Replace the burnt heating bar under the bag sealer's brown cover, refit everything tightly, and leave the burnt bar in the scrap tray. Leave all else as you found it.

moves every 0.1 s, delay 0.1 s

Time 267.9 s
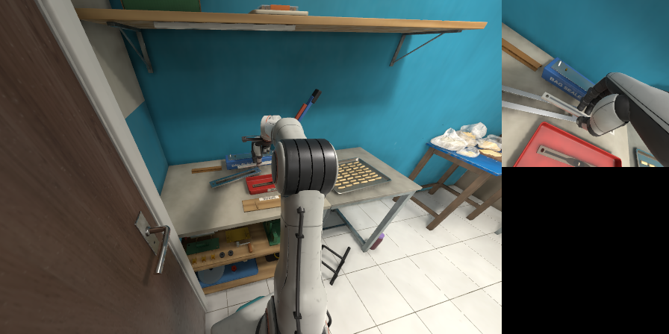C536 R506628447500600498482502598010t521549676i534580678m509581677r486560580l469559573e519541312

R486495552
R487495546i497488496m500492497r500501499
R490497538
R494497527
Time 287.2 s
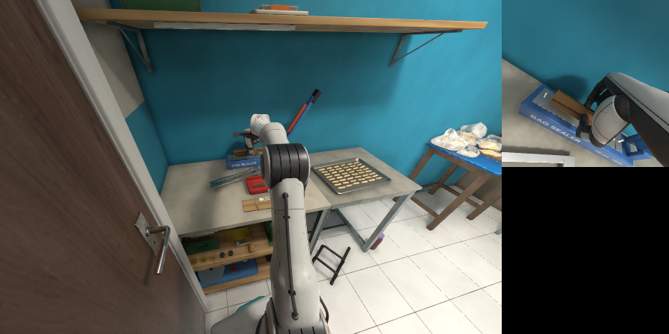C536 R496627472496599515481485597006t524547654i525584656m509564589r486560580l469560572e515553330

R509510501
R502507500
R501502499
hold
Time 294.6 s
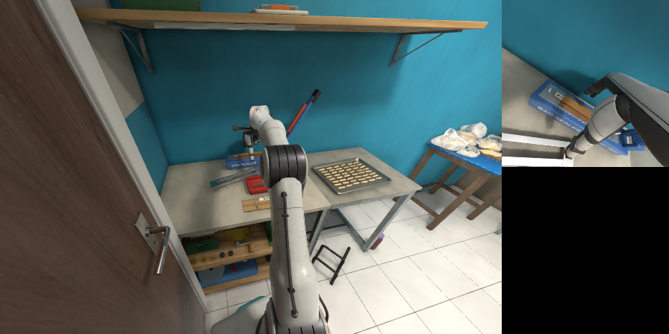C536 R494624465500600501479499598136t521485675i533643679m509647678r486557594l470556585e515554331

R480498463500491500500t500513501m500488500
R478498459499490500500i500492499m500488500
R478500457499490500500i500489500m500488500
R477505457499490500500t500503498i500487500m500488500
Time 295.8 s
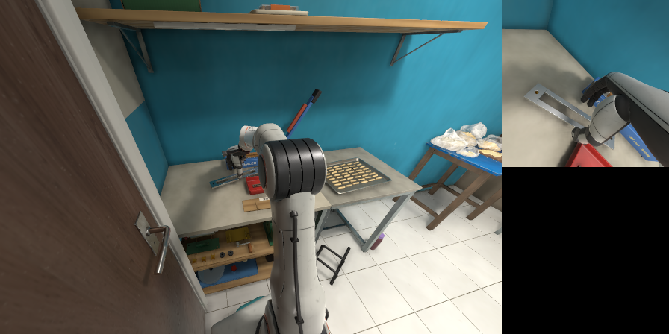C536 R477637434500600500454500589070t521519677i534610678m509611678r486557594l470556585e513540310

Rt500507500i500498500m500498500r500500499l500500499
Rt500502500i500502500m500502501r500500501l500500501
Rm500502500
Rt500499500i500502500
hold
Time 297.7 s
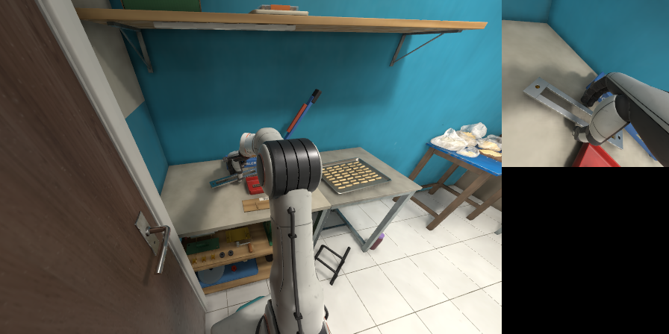C536 R477645434500600500455500589066t521523677i533610678m509611678r486557594l470555585e512542313

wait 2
Rt500505500i500495500m500495500
hold
Rt500505500i500495500m500495500
Rt500504500i500495500m500495500
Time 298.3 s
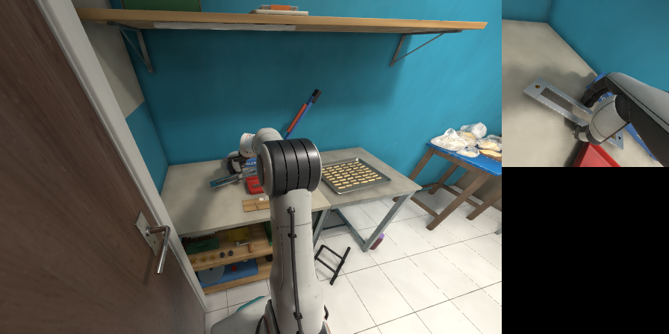C536 R477645435500600500455500589059t521526677i533606678m509607678r486557594l470555585e512542313

Rt500504500i500495500m500495500
Rt500499500i500495500m500495500
Ri500495500m500495500
Ri500499500m500495500
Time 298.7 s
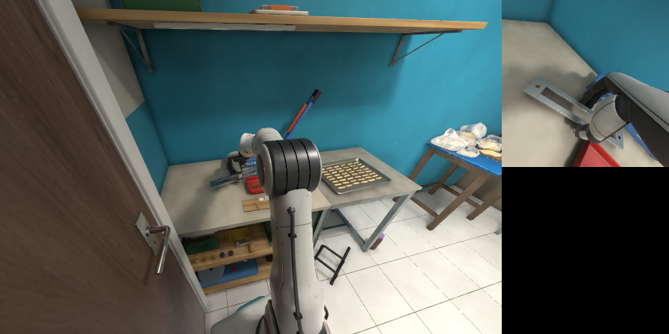C536 R477645435500600500455500589051t522529677i533601678m509601678r486557594l470555585e512542313

Ri500501500m500495500
Rt500503500i500499500m501500500
Rt501514498i500493499m500496499r500500498l501500498
Rt502526495i499487497m500491496r500500496l501501496
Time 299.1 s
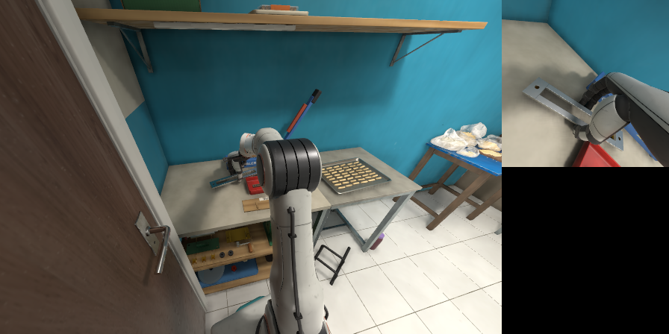C536 R477645435500600500455500589050t521527677i533599678m509598678r486557594l470555585e512542313

Rt502532492i498485496m499486494r500500496
Rt502530493r500500496l501501496
Rt502531492i498484496m499485495r500500496l501501497
Rr500500496l501501497
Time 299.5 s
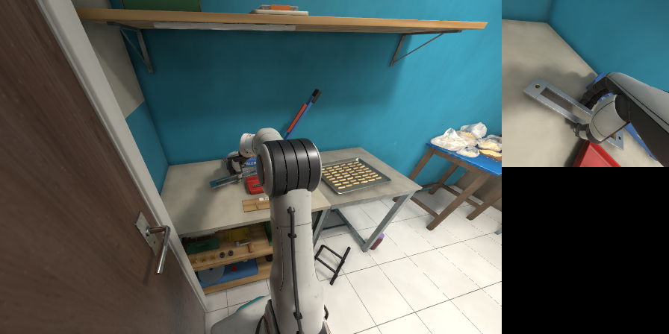C536 R477645434500600500455500589046t522530677i533597678m509597677r486557589l470557580e512542313

Rr500501496l500501497
hold
Rr499501496l500501497
hold
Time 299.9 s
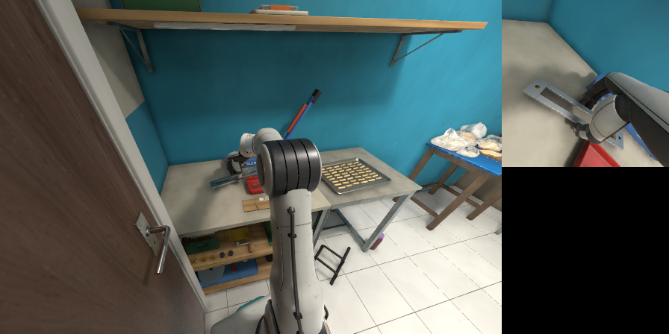C536 R477645435500600500455500589046t521530676i533597678m509597677r486558585l470558576e512542313

Rr499501496l500501497
hold
hold
Rr500502499l500500499
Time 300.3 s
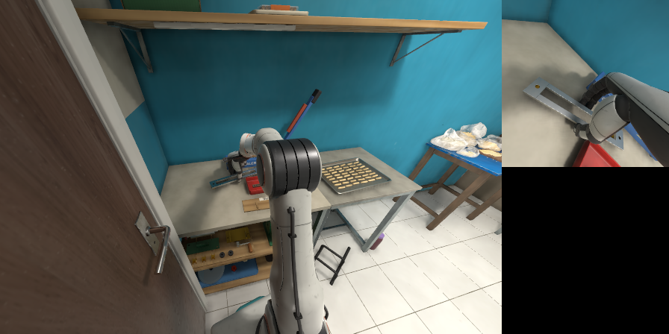C536 R477645435500600500455500589046t521530676i533597678m509597677r486559581l469559573e512542313

R501497499
R501490499
R502482502
R506474510500502500500
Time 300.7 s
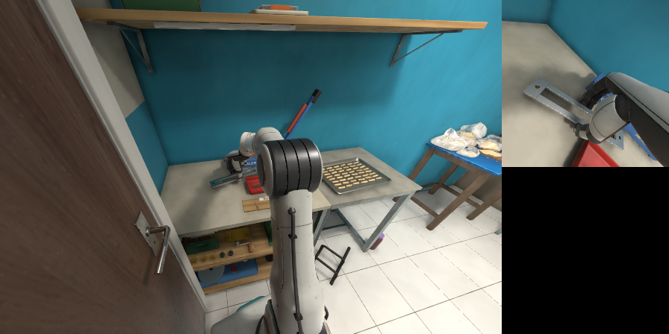C536 R477644434500600500455500589046t521530676i533597678m509597678r486560580l469559572e513541312

R511470520500504500500
R517471532500506500500
R522475540500508500500
R524478544500509500500
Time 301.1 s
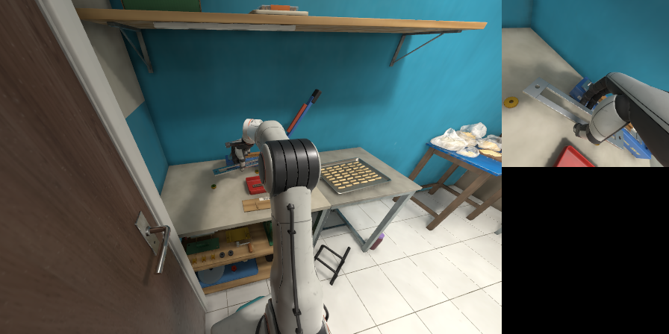C536 R483631445500600500461500592046t521530676i533597678m509597678r486560580l469559572e513543316

R525477544500509500500
R523476543501508500500
R522479541501508500500
R519489535501507499500
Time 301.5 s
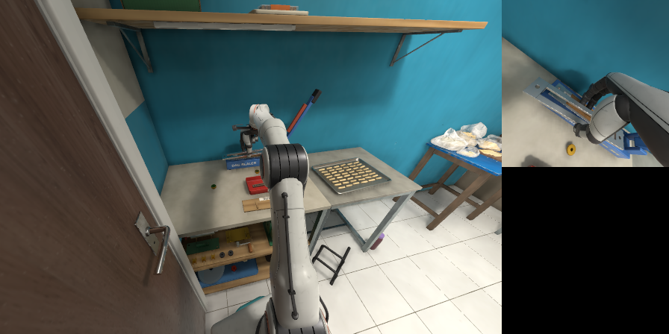C536 R493622464500600498473502596046t521530676i533597678m509597678r486560580l469559572e515553330

R516499529502506499500
R508507516
R502509506
R499506500501500500500
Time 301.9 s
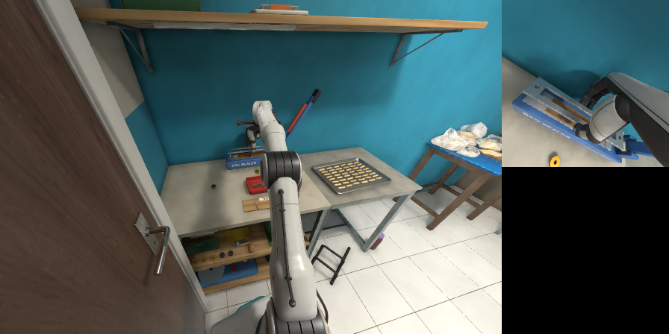C536 R499623475500600499480501598046t521530676i533597678m509597678r486560580l469559572e516564341

hold
R500497499
hold
hold
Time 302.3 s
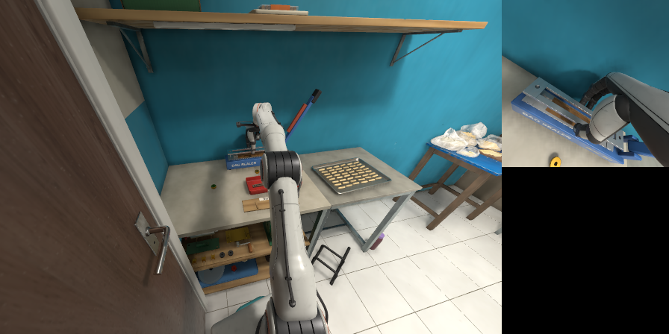C536 R499624475500600499480501598046t521530676i533597678m509597678r486560580l469559572e516564341

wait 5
R500500498
R500502497
R500503497501501500500
R500503498
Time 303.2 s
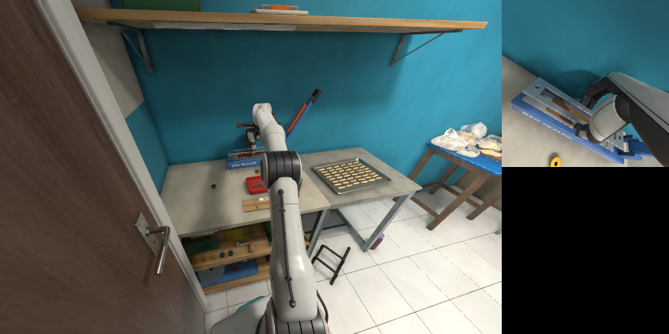C536 R499625475500600499480501598046t521530676i533597678m509597678r486560580l469559572e516564340

R500503499
R500504499
R500504499
R500498499
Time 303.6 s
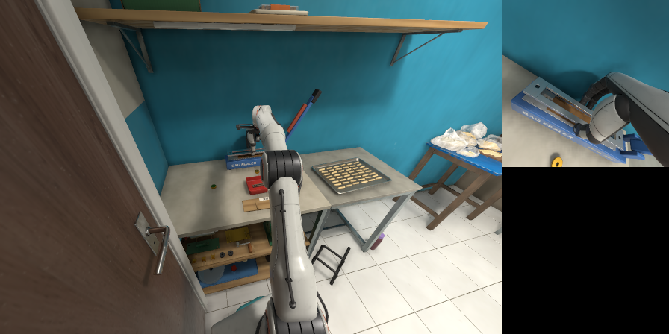C536 R499627475500600500481500598046t521530676i533597678m509597678r486560580l469559572e516563340

hold
hold
hold
hold
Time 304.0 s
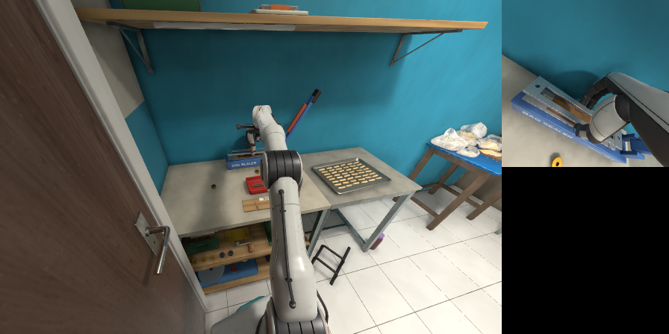C536 R499627475500600500481500598046t521530676i533597678m509597678r486560580l469559572e516563340

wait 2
R500499500
R500500501
hold
R499500500
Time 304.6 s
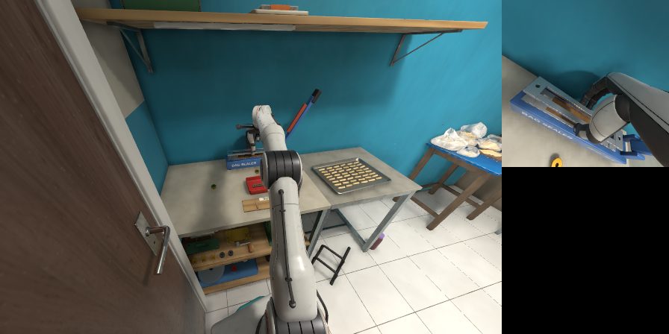C536 R499627475500600500481500598046t522530676i533597678m509597678r486560580l469559572e516563340

R499500501
hold
R500500499
R500499497
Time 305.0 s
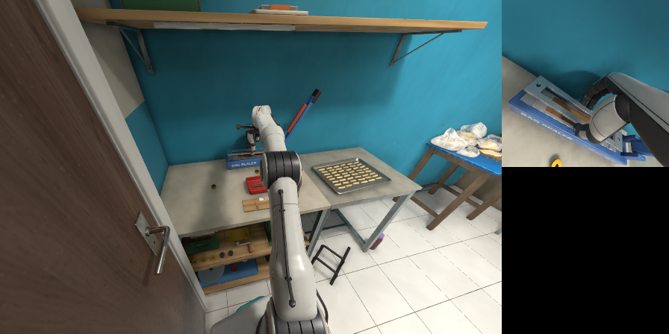C536 R499627476500600500481500598046t522530677i533597678m509597678r486560580l469559572e515564341

hold
R500498497
R500499497
R500499497
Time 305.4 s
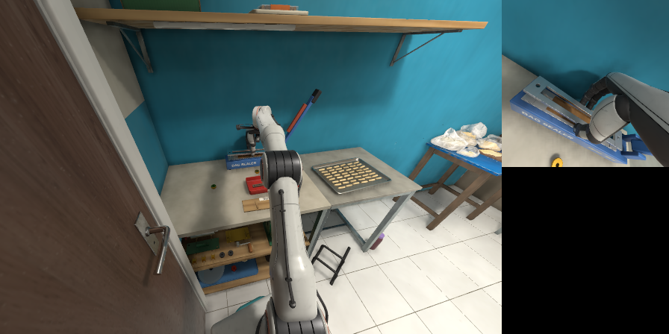C536 R499627475500600500481500598046t521530676i533597678m509597678r486560580l469559572e516563340

R500500497
R500499497
hold
R500498497
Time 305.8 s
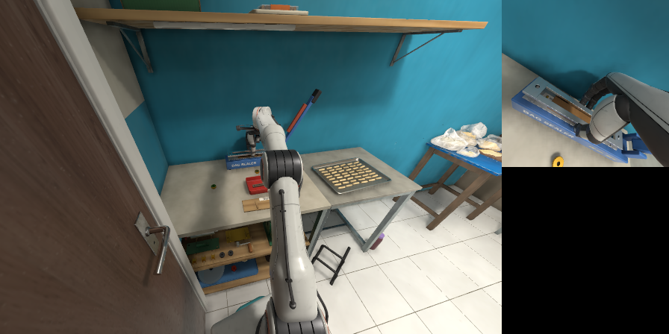C536 R499628474500600500481500598046t521530676i533597678m509597678r486560580l469559572e516563339

R501499497
hold
R500500499
hold
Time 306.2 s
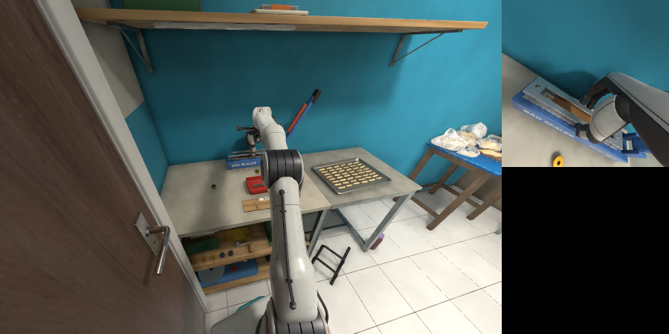C536 R499628474500600500481500598046t521530676i533597678m509597678r486560580l469559572e516562339

R500500500
R500499500
R500500501
hold
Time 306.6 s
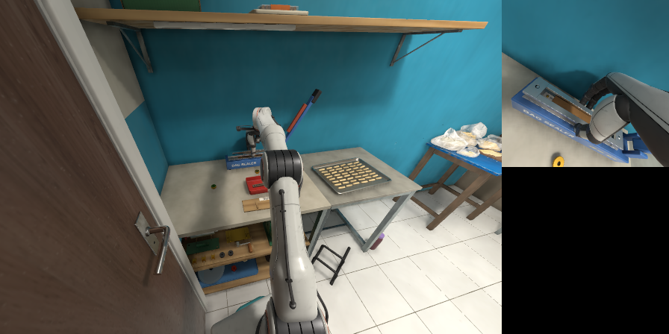C536 R499629474500600500481500598046t521530676i533597678m509597678r486560580l469559572e516563339

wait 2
R500499499
R500501499
R500503499
R500504499
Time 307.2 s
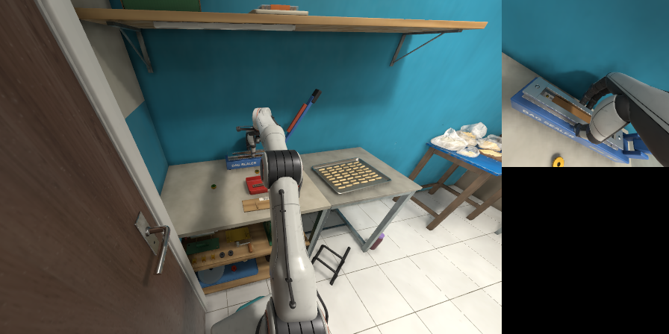C536 R499629475500600500481500598046t521530676i533597678m509597678r486560580l469559572e516563340

R500503499
R500503499
R500503499
hold
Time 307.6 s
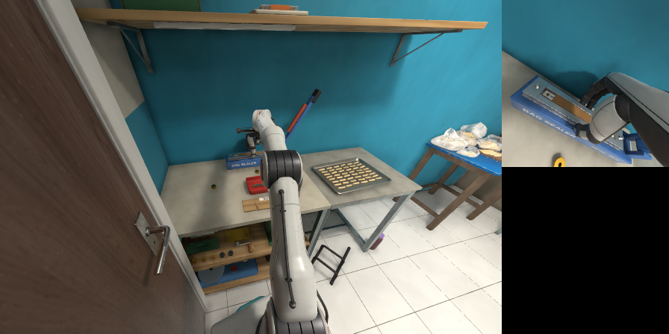C536 R499632475500600500481500598046t521530676i533597678m509597678r486560580l469559572e516563340

R500498499
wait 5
R500499499t502519497i499490498m500490497
Rt500503500i500498500m500498500
Rt500499500i500501500m500501500
Rt500499500i500502500m500502500
Rt500499500i500502500m500502500
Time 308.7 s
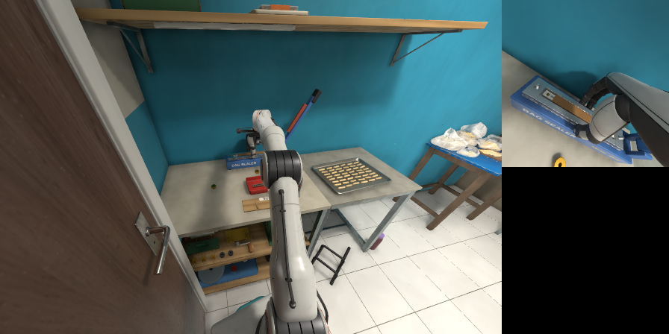C536 R499632475500600500481500598048t521528677i534598678m509598678r486560580l469559572e516563340

Rt500498500i500502500m500502500
Rt500493500i500508500m500510500r500499502l501498503
Rt500491500i500510500m500512500r500499505l500499505
Rm500509500r500496507l501496506
Rt501500500i500504500m500505500r500498509l501498507
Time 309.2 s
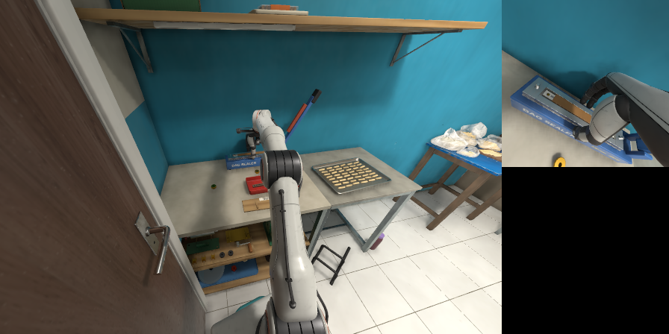C536 R499632475500600500481500598063t521522677i534606678m509607678r486559582l469557575e516563340

Rt500503500m500500499r500500506l501500505
Rm500499500r500501505l501500505
Rm500499500r500500503
Rt500501500
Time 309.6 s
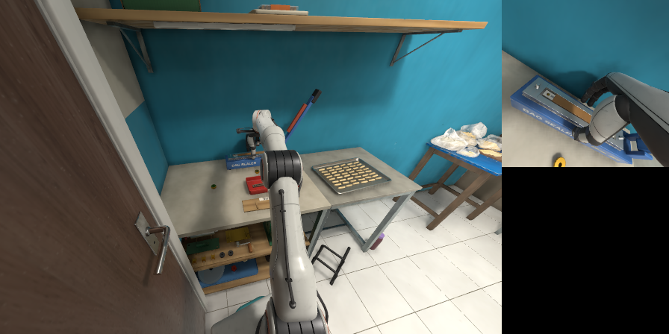C536 R499632475500600500481500598068t521521677i534610678m509611678r486558590l469556582e516563340

Rr500499502l500500501
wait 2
R500491499
R500482498
R502476493
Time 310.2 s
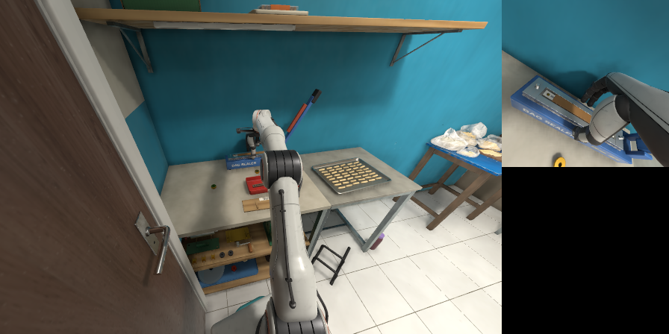C536 R499632475500600500481500598066t521523677i534610678m509611678r486557594l469555584e516563340

R504476487
R505486483
R504497483
R503503488
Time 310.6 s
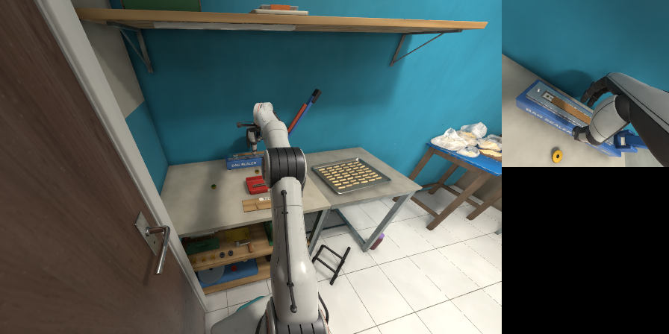C536 R500622470500600501481499598066t521523677i534610678m509611678r486557594l469555584e516558335

R501500495
hold
hold
hold
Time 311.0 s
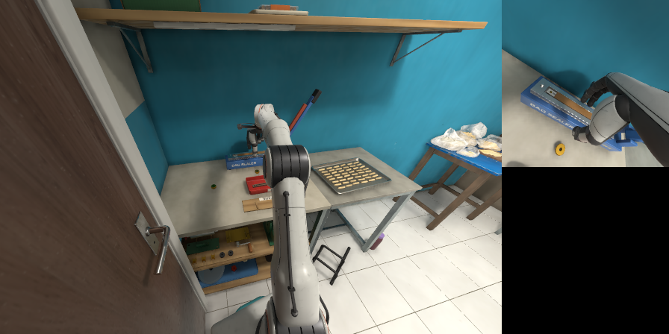C536 R501623467500600500481500598066t521523677i534610678m509611678r486557594l469555584e517555332

Rt500496501i499506501m499493497
Rt500485502i496519502m498471482
Rt500472500i493526501m498460460
Rt500468497i492529497m501461441
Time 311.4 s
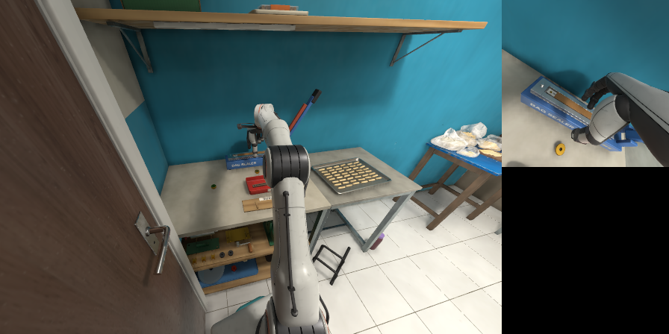C536 R501623467500600500481500598073t521513678i531623680m507591667r486557594l469555584e517555332

Rt500476497i491520496m501481449
Ri497512497m501493474
Ri497504499m501498491
Rm500499495
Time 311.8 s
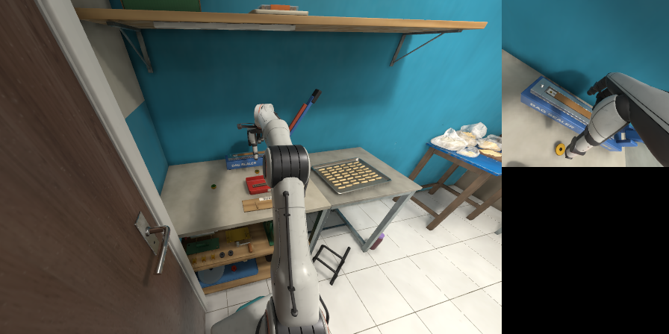C536 R501623467500600500481500598100t521484675i523649676m508562610r486557594l469555584e517555332

R500497499t500508502i498497501
R501489496500498499500t500513501i499493501
R503482491501496499500t500515501i499489501
R507487480502492498500t500511500i500489501
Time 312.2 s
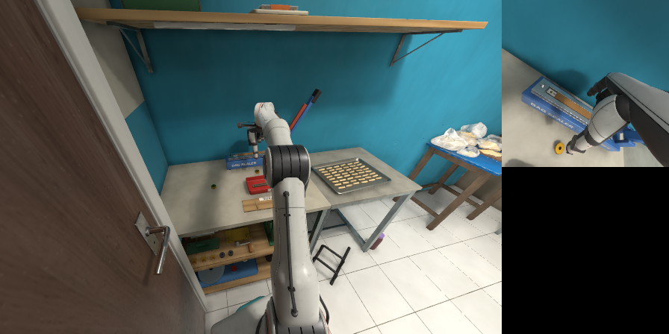C536 R501620467501600500479500598086t521494677i521642678m508561605r486557594l469555584e517555332

R511500469503487496500t500511500i500488500
R514510463503484495500t500513500i500488500
R514514461503483495500t500512500i500489500
R513515463503483495500t500511500i500489500
